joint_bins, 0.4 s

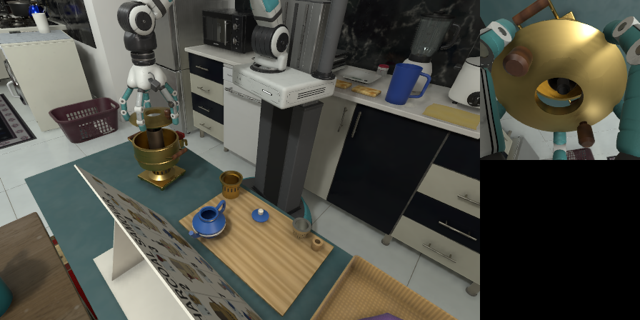R joints -10 22 105 1 52 68, 568 88 1008, 0 1 -100, 52 -86 -1, 135, tips 0 -78 147, 73 -24 146, 44 60 147, -44 60 147, -72 -24 147. Torso joints 699. Base. Camera 756 805 1341, -48 -67 -57, -83 56 3

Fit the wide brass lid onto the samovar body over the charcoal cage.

133 138 132 128 114 136 194 128 128 128 128 128 128 128 128 128 128 128 128 128 128 128 128 128 128 128
